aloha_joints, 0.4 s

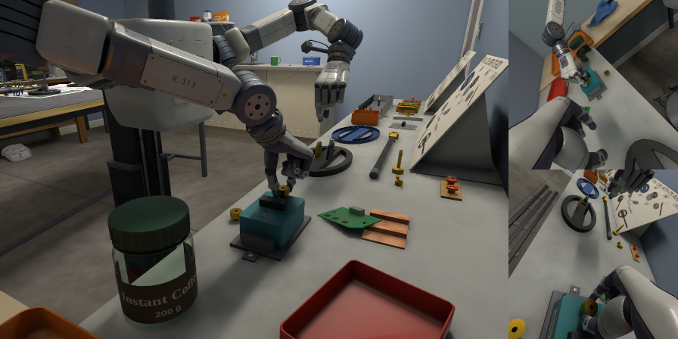R joints 111 56 -125 116 109 -35 -25, 471 -158 80, 0 -1 -100, 33 94 -1, 11, tips 15 29 124, 16 65 126, 7 45 63, -10 42 56, -22 42 51. L joints 126 47 -127 110 -41 47 127, 463 125 179, 0 0 -100, 0 100 0, 20, tips 15 -22 124, 15 -71 126, 6 -44 74, -10 -40 66, -22 -39 60. Torso joints 730. Camera 708 -724 354, -44 82 -35, 88 47 -1
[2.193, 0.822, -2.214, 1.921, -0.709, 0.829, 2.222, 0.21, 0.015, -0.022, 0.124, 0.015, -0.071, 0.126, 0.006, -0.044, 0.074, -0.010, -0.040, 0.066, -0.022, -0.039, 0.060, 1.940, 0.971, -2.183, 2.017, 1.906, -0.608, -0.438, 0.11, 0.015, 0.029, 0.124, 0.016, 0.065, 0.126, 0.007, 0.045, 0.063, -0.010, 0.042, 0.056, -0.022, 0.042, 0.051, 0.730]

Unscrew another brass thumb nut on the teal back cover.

[2.194, 0.822, -2.214, 1.922, -0.709, 0.828, 2.223, 0.21, 0.015, -0.022, 0.124, 0.015, -0.072, 0.126, 0.006, -0.044, 0.075, -0.010, -0.040, 0.067, -0.021, -0.039, 0.060, 1.659, 0.856, -1.833, 1.721, 2.235, -1.159, -1.345, 0.00, 0.017, 0.045, 0.119, 0.018, 0.047, 0.120, 0.007, 0.045, 0.063, -0.010, 0.042, 0.056, -0.022, 0.042, 0.051, 0.730]
